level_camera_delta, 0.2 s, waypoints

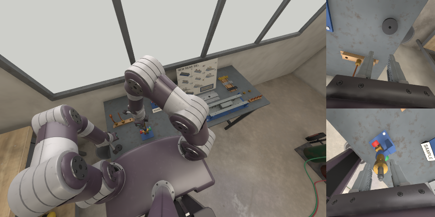R -133 701 287, 0 100 0, 7 0 100, 44. L -346 791 211, -14 96 26, -88 0 -47, 34. Base. Camera 1726, 0 86 50, 100 0 0

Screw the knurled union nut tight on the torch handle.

R500501500500442500500 L500500500500500500500 B500500500
